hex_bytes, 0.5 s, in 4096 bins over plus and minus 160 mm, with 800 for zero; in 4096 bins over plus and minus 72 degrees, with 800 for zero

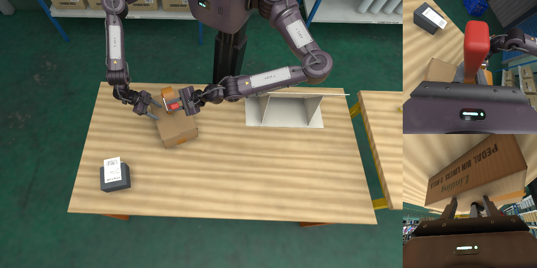R -226 1033 584, 67 73 -11, 16 0 99, 61. L -136 862 515, -86 50 5, -28 -57 77, 22. Base. Camera 1153, -1 91 41, 100 1 0

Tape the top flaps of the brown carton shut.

80080080080080080074F90651C73778F800772FF1800800800
